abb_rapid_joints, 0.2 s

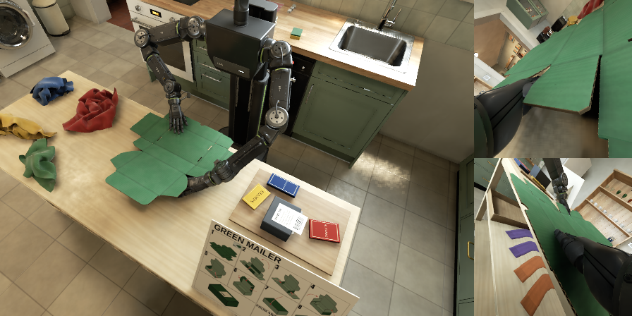R joints 35 70 -81 130 2 -30 58, 379 -155 784, 20 15 -97, 75 61 25, 30, tips 46 87 63, 22 124 77, 3 135 78, -15 126 76, -34 104 70. L joints 66 27 -89 52 128 -26 -61, 669 108 786, 18 -23 -96, -60 74 -29, 25, tips 47 -87 62, 23 -121 82, 4 -129 86, -15 -122 82, -34 -104 70. Torso joints 692. Base. Camera 1068 487 1769, -54 -24 -81, -46 88 5
T_ROB_R: MoveAbsJ [35.1,69.8,-80.9,129.7,1.7,-30.1,58.3], vmax, fine, tool0;
T_ROB_R: g_MoveTo 29.8;
T_ROB_R: Set_thumb [46.3,87.1,62.5];
T_ROB_R: Set_index [21.6,124.3,76.5];
T_ROB_R: Set_middle [3.4,134.7,77.8];
T_ROB_R: Set_ring [-15.5,126.3,75.6];
T_ROB_R: Set_little [-34.0,104.4,70.3];
T_ROB_L: MoveAbsJ [65.9,27.1,-88.8,52.1,127.9,-25.9,-60.9], vmax, fine, tool0;
T_ROB_L: g_MoveTo 24.7;
T_ROB_L: Set_thumb [46.9,-87.3,62.4];
T_ROB_L: Set_index [23.0,-120.6,81.7];
T_ROB_L: Set_middle [3.7,-128.6,86.4];
T_ROB_L: Set_ring [-14.8,-121.6,82.0];
T_ROB_L: Set_little [-33.6,-104.3,70.5];
Set_torso [692.5];
Set_base [0.0,0.0,0.0];

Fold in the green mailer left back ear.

T_ROB_R: MoveAbsJ [35.6,69.2,-82.2,128.6,3.6,-30.8,56.8], vmax, fine, tool0;
T_ROB_R: g_MoveTo 14.8;
T_ROB_R: Set_thumb [46.5,86.6,62.9];
T_ROB_R: Set_index [23.2,120.2,80.6];
T_ROB_R: Set_middle [3.4,126.1,87.9];
T_ROB_R: Set_ring [-14.7,120.9,82.9];
T_ROB_R: Set_little [-33.0,101.8,73.4];
T_ROB_L: MoveAbsJ [66.3,27.1,-89.2,52.2,127.7,-25.9,-60.3], vmax, fine, tool0;
T_ROB_L: g_MoveTo 25.4;
T_ROB_L: Set_thumb [46.6,-86.8,62.5];
T_ROB_L: Set_index [22.0,-121.1,81.1];
T_ROB_L: Set_middle [3.7,-129.2,82.8];
T_ROB_L: Set_little [-33.6,-104.3,70.7];
